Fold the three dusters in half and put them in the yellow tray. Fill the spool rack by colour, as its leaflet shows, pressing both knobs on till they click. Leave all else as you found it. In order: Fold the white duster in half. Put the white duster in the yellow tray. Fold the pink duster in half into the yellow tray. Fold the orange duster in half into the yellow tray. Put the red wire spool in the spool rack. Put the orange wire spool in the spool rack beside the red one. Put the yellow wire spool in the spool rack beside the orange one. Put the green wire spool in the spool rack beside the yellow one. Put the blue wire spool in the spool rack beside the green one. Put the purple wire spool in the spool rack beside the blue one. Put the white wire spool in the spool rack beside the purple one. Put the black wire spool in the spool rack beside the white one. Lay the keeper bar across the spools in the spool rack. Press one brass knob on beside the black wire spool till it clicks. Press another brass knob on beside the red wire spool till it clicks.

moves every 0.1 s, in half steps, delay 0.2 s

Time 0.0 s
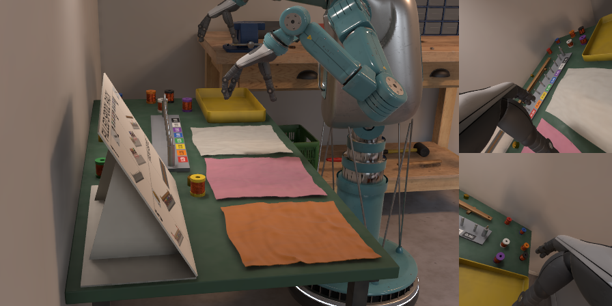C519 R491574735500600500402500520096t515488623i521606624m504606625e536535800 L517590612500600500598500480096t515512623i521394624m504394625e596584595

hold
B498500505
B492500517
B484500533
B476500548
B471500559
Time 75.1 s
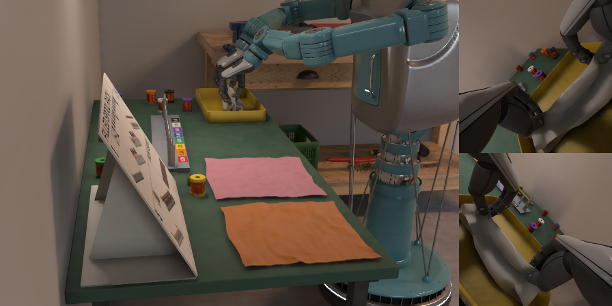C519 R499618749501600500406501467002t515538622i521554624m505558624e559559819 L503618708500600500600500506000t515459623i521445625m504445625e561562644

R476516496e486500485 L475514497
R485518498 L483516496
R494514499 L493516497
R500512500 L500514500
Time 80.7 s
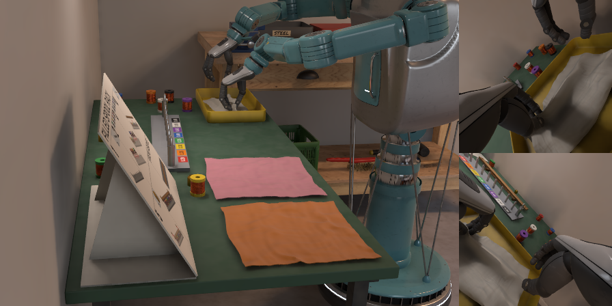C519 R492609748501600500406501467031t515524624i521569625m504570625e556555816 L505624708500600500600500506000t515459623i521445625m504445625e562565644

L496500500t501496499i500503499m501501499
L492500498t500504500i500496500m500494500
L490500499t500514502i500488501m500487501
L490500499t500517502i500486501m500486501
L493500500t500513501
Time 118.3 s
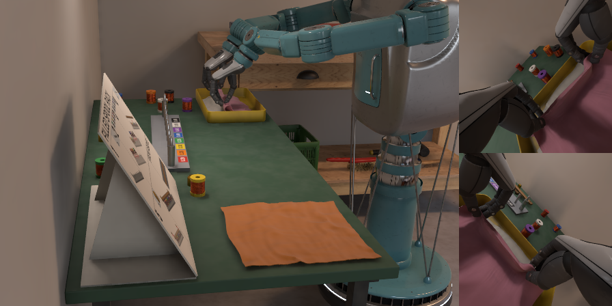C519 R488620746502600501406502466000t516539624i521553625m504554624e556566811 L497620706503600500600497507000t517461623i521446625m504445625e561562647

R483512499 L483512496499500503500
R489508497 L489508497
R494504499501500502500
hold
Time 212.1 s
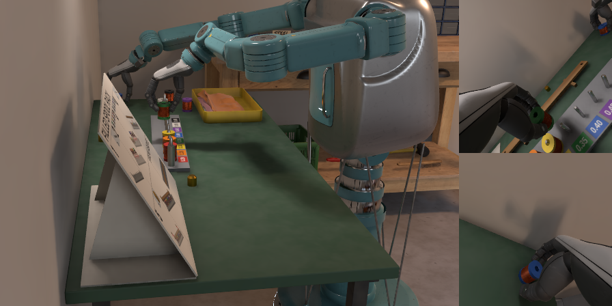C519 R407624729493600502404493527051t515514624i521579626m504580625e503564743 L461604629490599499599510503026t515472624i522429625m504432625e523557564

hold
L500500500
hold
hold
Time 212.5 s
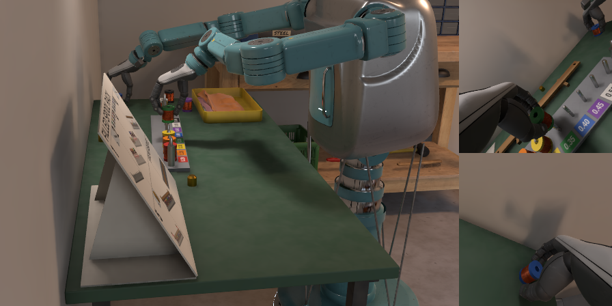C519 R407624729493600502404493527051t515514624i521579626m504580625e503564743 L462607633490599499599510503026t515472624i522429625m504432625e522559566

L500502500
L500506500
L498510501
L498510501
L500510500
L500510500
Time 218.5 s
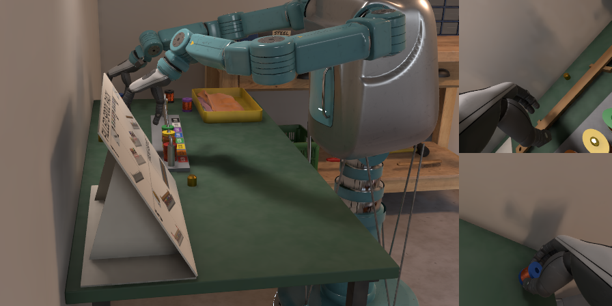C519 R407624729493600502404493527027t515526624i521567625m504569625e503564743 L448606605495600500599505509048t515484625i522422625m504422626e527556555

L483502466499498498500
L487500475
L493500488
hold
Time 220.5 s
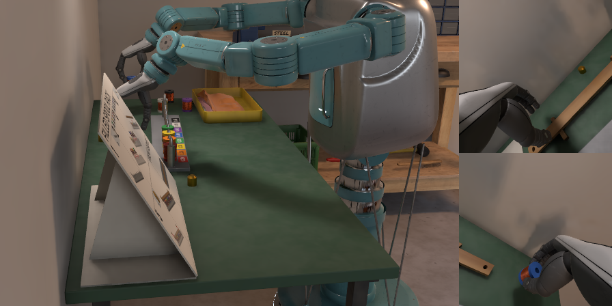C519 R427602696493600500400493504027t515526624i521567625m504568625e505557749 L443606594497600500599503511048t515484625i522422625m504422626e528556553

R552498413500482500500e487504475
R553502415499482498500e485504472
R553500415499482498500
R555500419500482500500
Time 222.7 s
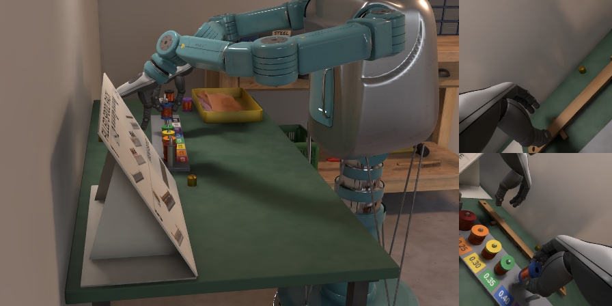C519 R460609644494600498405493471027t515526624i521567625m504568625e496564726 L443606594497600500599503511048t515484625i522422625m504422626e528556553

R500512500
R500512500
R500510500
R500510500
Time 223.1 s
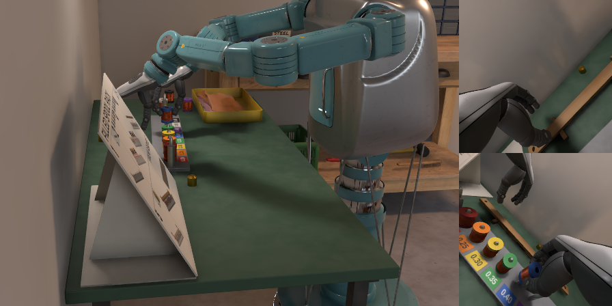C519 R460612644494600498405494471027t515526624i521567625m504568625e497565726 L443606594497600500599503511048t515484625i522422625m504422626e528556553

R500512500
R500512500
R500510500
R500510500
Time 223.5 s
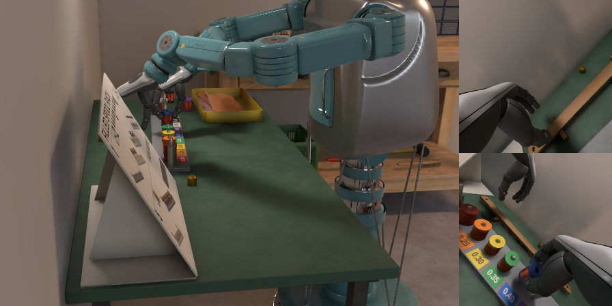C519 R460614644494600498405494471027t515526624i521567625m504568625e497567726 L443606594497600500599503511048t515484625i522422625m504422626e528556553

R500510500
R500512500
R500512500
R500512500
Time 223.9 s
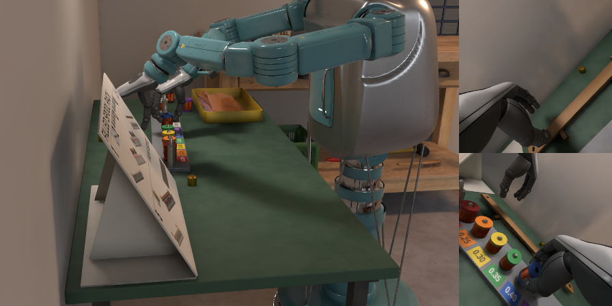C519 R460616644494600498405493471027t515526624i521567625m504568625e497568726 L443606594497600500599503511048t515484625i522422625m504422626e528556553

R500510500
R500510500
R500512500
R500512500
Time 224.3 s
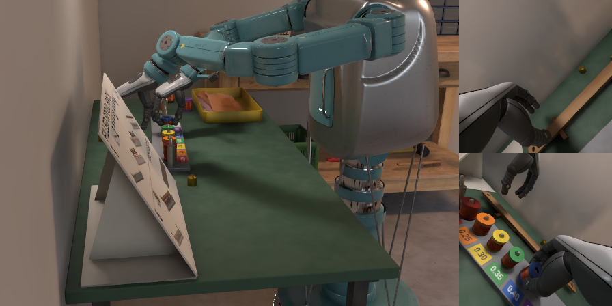C519 R460619644494600498405493471027t515526624i521567625m504568625e498569726 L443606594497600500599503511048t515484625i522422625m504422626e528556553

R500512500
R500510500
R500506500
hold
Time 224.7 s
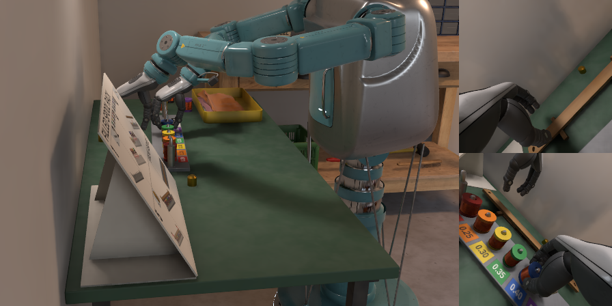C519 R460621644494600498405493471026t515526624i521567625m504568625e498570726 L443606594497600500599503511048t515484625i522422625m504422626e528556553

hold
Rt500506499i500496499m500498499
Rt501500500i500500501m500499500
Rt500499500i500501500m500501500
Rt500499500i500502500m500502500
Rt500498500i500502499m500503500
R500502500t500497500i500503500m500503500
Rt500491500i500508500m500508500
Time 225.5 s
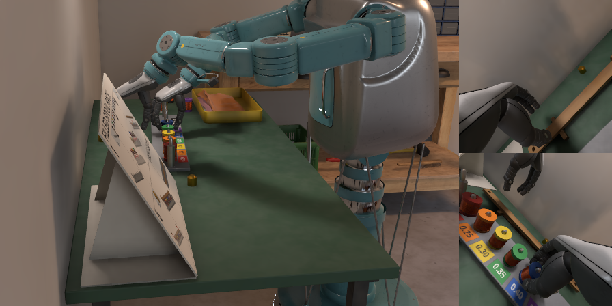C519 R460622644494600498405493471030t515524624i521569625m504570625e498571726 L443606594497600500599503511048t515484625i522422625m504422626e528556553

Rt500491500i500509500m500508500
hold
hold
hold
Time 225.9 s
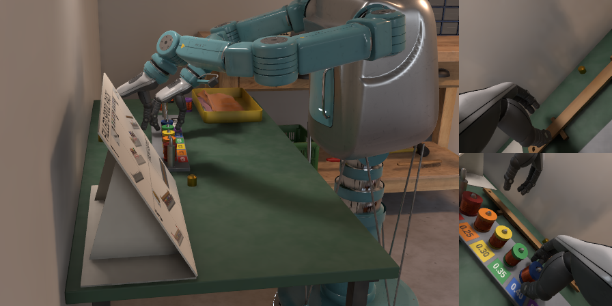C519 R460622644494600498405493471046t515516624i522577625m504578625e498571726 L443606594497600500599503511048t515484625i522422625m504422626e528556553

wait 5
R500492500
R500476500e495482503
R500456500e493472504
R499438503e493468507
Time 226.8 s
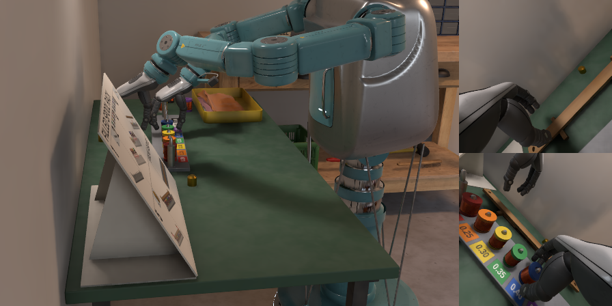C519 R460621644494600498405494471050t515514624i522579625m504579625e498571726 L443606594497600500599503511048t515484625i522422625m504422626e528556553

R501436513500504500500e493470511
R503448531500516500500e497476518
R503468547500526500500e503486524
R505486558500530500500e508494528
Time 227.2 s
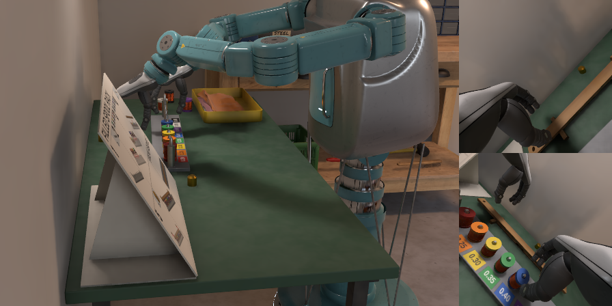C519 R460609646494600498404493473050t515514624i522579625m504579625e497565727 L443606594497600500599503511048t515484625i522422625m504422626e528556553

R505496565500534500500
R504500568500534500500
R506502567502534499500
R506502567502534499500
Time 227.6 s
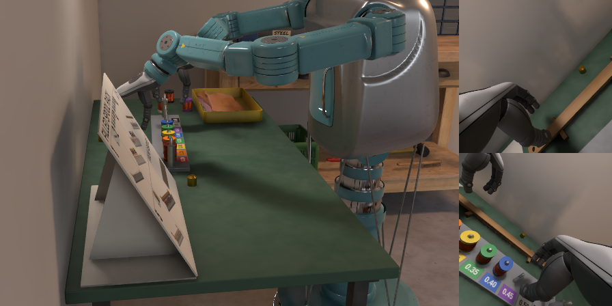C519 R461606659493600499400493495050t515514624i522579625m504579625e498563733 L443606594497600500599503511048t515484625i522422625m504422626e528556553

R505500565500536500500
R504500568500534500500e512498528
R504500568502534499500e511494529
R506500567502534499500e512496528
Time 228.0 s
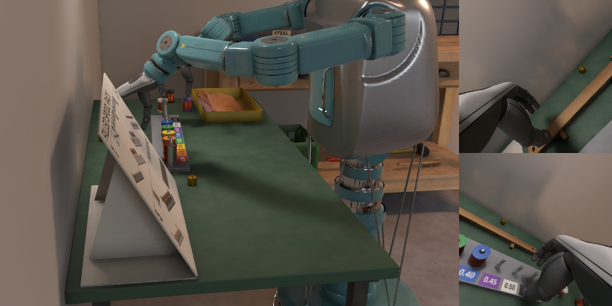C519 R462606673493600500402493520050t515514624i522579625m504579625e501564740 L443606594497600500599503511048t515484625i522422625m504422626e528556553

R506500567502534499500e514498527
R506500567501534502500e517498527
R505500565501534502500
R503500566502536499500
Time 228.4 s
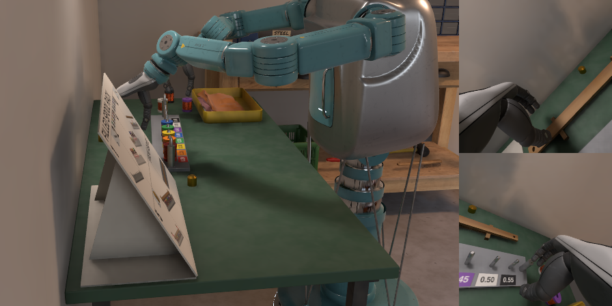C519 R463606687494600503410493544050t515514624i522579625m504579625e504563746 L443606594497600500599503511048t515484625i522422625m504422626e528556553

R504502568501536497500
R505502565500534500500e515486528
R506504562500532500500e512474528
R505506561502532499500e510472524
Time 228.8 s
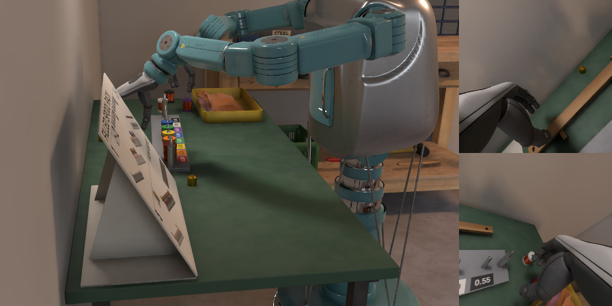C519 R464606701495600504424493565050t515514624i522579625m504579625e508563752 L443606594497600500599503511048t515484625i522422625m504422626e528556553

R505520561502526499500e519484526
R504540563e532498537
R503556554e534508536
R502564534500500500500e522516520
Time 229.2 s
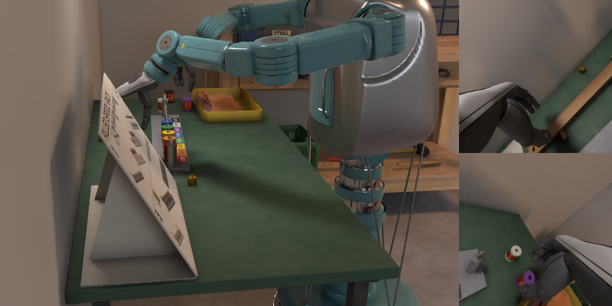C519 R466609714496600506439493579050t515514624i522579625m504579625e511559758 L443606594497600500599503511048t515484625i522422625m504422626e528556553

R501556513
R502544503
R500526500
R500512500
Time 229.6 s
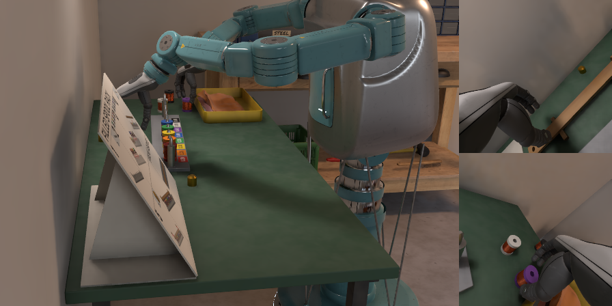C519 R466621721496600506439493579050t515514624i522579625m504579625e516561762 L443606594497600500599503511048t515484625i522422625m504422626e528556553

hold
hold
hold
Rt501506500i500495500m501495500
hold
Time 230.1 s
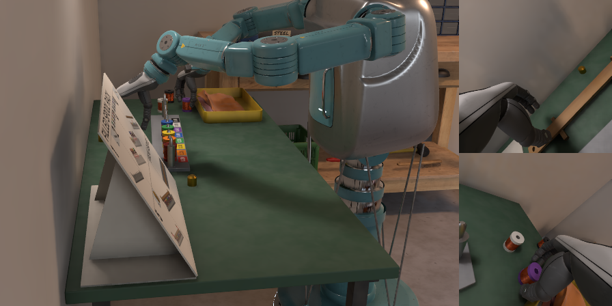C519 R466624721496600506439493579050t515514624i522579625m504579625e516563762 L443606594497600500599503511048t515484625i522422625m504422626e528556553

Rm500495500
Rt500504500i500496500m500495500
Rt500503500i500496500m500495500
Rt500503500i500496500m500495500
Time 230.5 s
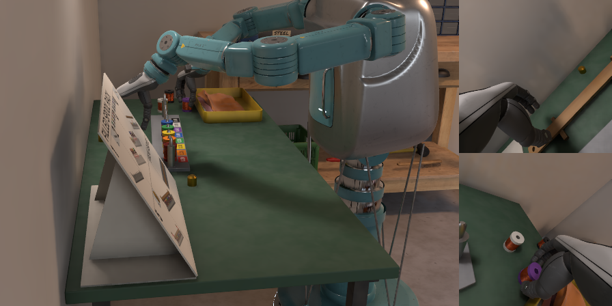C519 R466624721496600506439493579039t515520624i521574625m504574625e516563762 L443606594497600500599503511048t515484625i522422625m504422626e528556553

Rt500503500i500496500m500495500
Rt500504500i500496500m500499500
Ri500496500m500501500
Rt500499500i500496500
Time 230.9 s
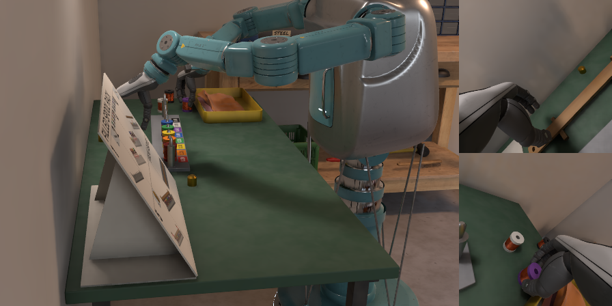C519 R466624721496600506439493579031t515523624i521569625m504569625e516563762 L443606594497600500599503511048t515484625i522422625m504422626e528556553

Ri500499500
Rt500505499i499498499m500497499
Rt500508499i499497499m500496499
Rt500507499m500497499
hold
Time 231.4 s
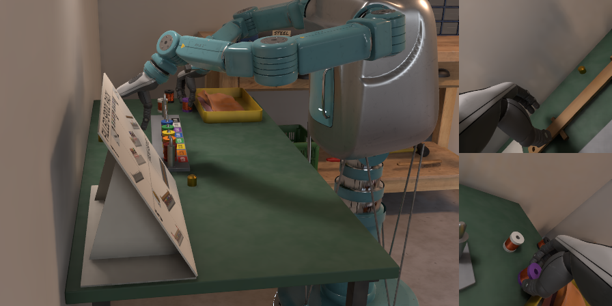C519 R466624721496600506439493579030t515523624i521567625m504570625e516563762 L443606594497600500599503511048t515484625i522422625m504422626e528556553

Rt500506498i500496499
Rt500508498i500495499m500497499
hold
Ri500495499
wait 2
R500484500
R500464500
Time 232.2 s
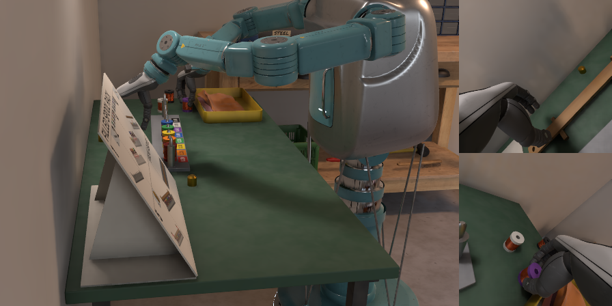C519 R466624721496600506439493579027t515525624i521566625m504569625e516563762 L443606594497600500599503511048t515484625i522422625m504422626e528556553

R499442498
R500428496
R499426484500494500500t500509498i500494498m500496499
R498434471500488500500t500510498i500493498e486474492
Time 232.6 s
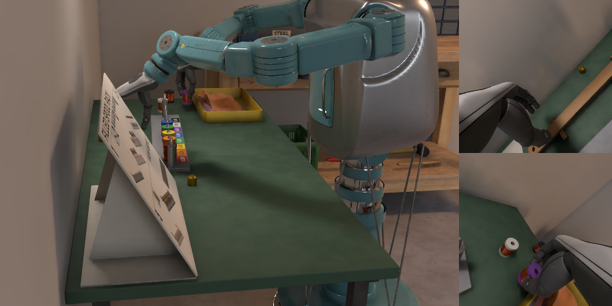C519 R466615720496600505439493579027t515525624i521566625m504569625e516561762 L443606594497600500599503511048t515484625i522422625m504422626e528556553

R497454462500480500500t501512497
R499474456502472499500
R497486450500470500500m500496499
R499490444500470500500
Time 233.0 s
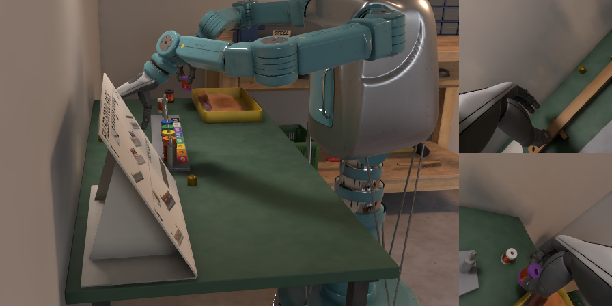C519 R466603714495600505431493572026t515526624i522566625m504569625e514556761 L443606594497600500599503511048t515484625i522422625m504422626e528556553

R497492443500468500500
R497494443500468500500
R496496444500468500500
R495496442500468500500e484494482
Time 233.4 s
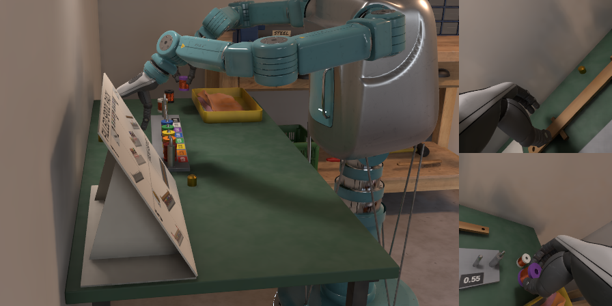C519 R465601703494600504416493554026t515526624i522566625m504569625e511556758 L443606594497600500599503511048t515484625i522422625m504422626e528556553

R493496443500470500500
R492498441500470500500
R489500441497470499500
R489500441497468499500
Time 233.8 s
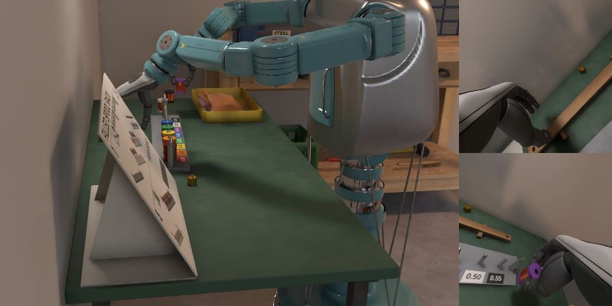C519 R464601690493600503406493534026t515526624i522566625m504569625e507555753 L443606594497600500599503511048t515484625i522422625m504422626e528556553

R489500441500468500500
R489500441500470500500
R488500439500470500500e483496473
R486500440498468501500e486494473
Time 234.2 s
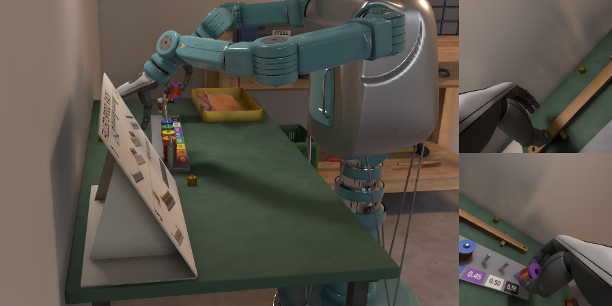C519 R462601678493600501401493512026t515526624i522566625m504569625e504556748 L443606594497600499599503511048t515484625i522422625m504422626e528556553

R488502442498468501500
R490504445498470501500
R491510451500478500500
R493516458500486500500
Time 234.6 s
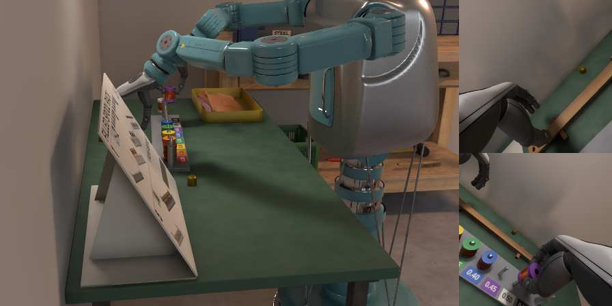C519 R459601665493600499401493489026t515526624i522566625m504569625e500556742 L443606594497600500599503511048t515484625i522422625m504422626e528556553

R494522468
R497522476
R497514488
hold
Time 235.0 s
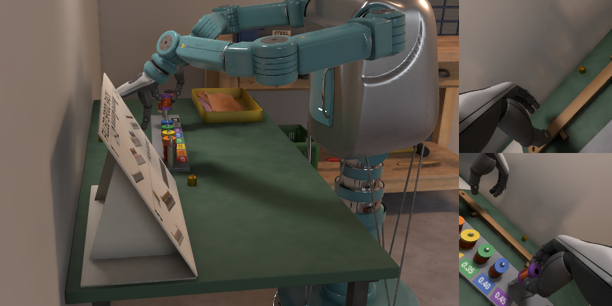C519 R457605657493600499402493481026t515526624i522566625m504569625e498558736 L443606594497600500599503511048t515484625i522422625m504422626e528556553

hold
hold
R503502501
R501506502
R502510503m501495499
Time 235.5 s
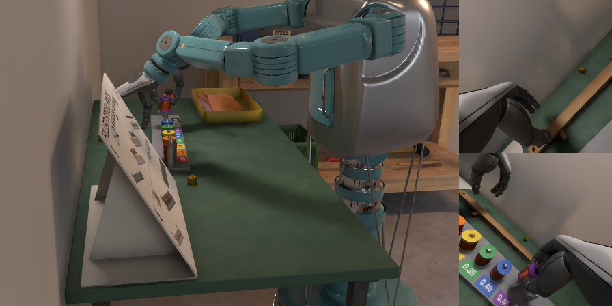C519 R457606656493600499402493481026t515526624i522566625m504569625e498559735 L443606594497600500599503511048t515484625i522422625m504422626e528556553

R501510502
R501510502
R500510500
R500512500
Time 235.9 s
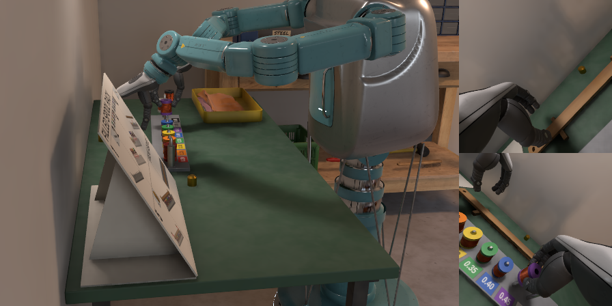C519 R458609657493600499402493481026t515526624i522566625m504568625e498560735 L443606594497600500599503511048t515484625i522422625m504422626e528556553

R500512500
R500512500
R500510500
R500510500
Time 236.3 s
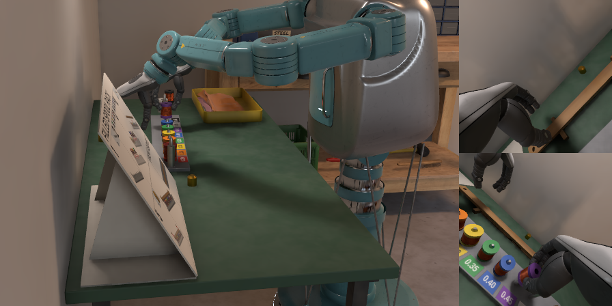C519 R457611657493600499402493481026t515526624i522566625m504568625e499561735 L443606594497600500599503511048t515484625i522422625m504422626e528556553

R500510500e500498500
R500512500
R500510500
R500512500
